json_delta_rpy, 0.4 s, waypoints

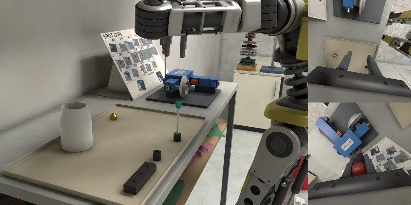R 526 48 229, -2 0 -100, 17 98 -1, 29. L 329 231 223, 0 0 -100, -97 -26 0, 46. Base. Camera -328 1050 391, 64 -70 -31, -74 -68 1

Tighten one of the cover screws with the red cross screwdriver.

{"right": {"position": {"x": -0.4, "y": 0.0, "z": -6.7}, "rotation": {"roll": -0.2, "pitch": 0.0, "yaw": -30.7}, "grip": 0.17}, "left": {"position": {"x": -0.2, "y": -0.3, "z": 0.5}}, "base": {"forward": 0.0, "left": -0.1, "turn_left": 0.0}}
